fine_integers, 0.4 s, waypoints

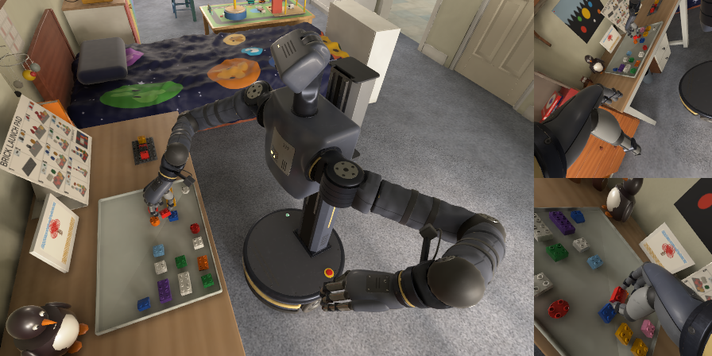R 516 -105 85, 0 0 -100, 98 19 0, 14, tips 15 26 124, 15 66 125, 6 44 64, -9 41 57, -21 41 52. L 223 470 284, 0 0 -100, -71 70 0, 96, tips 15 12 123, 21 -106 124, 4 -106 125, -13 -107 122, -28 -104 102. Base. Camera 499 571 902, -33 -58 -74, -88 48 2
51594,-10452,8479,19988,24232,-73,1371,1504,2589,12394,1487,6564,12519,642,4356,6419,-944,4106,5744,-2128,4063,5189,22258,46996,28392,-12075,29002,-80,9600,1512,1201,12308,2106,-10567,12423,400,-10622,12529,-1251,-10688,12155,-2812,-10440,10220,0,0,0

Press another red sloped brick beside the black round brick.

52052,-20367,8518,16167,26919,-96,18,1903,5955,11033,2172,3153,10900,642,4456,6262,-950,4120,5732,-2062,3987,5278,22305,46983,28449,-12118,28993,-49,9600,1512,1198,12309,2106,-10567,12423,400,-10622,12529,-1251,-10688,12155,-2812,-10440,10220,97,0,4
